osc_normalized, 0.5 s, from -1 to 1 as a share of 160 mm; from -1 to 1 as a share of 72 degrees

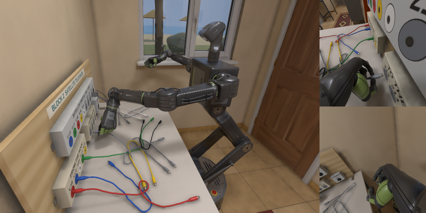R 349 -439 259, 52 63 -58, 77 -63 0, 9, tips 18 29 106, 18 64 108, 6 43 75, -10 40 66, -21 39 59. L 687 158 60, 50 -12 -86, 12 -97 20, 1, tips 17 -35 106, 20 -56 108, 7 -45 62, -10 -43 55, -22 -42 51. Base. Camera 526 892 574, -19 -87 -45, -98 20 3

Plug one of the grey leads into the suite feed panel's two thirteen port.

[0.000, 0.000, 0.000, 0.000, 0.000, 0.000, 0.79, 0.000, 0.000, 0.000, 0.000, 0.000, 0.000, 0.000, 0.000, 0.000, 0.000, 0.000, 0.000, 0.000, 0.000, 0.000, 0.044, 0.008, -0.010, 0.001, 0.000, 0.007, 1.00, 0.000, 0.000, 0.000, 0.000, 0.000, 0.000, 0.000, 0.000, 0.000, 0.000, 0.000, 0.000, 0.000, 0.000, 0.000, 0.000, 0.000, 0.000]
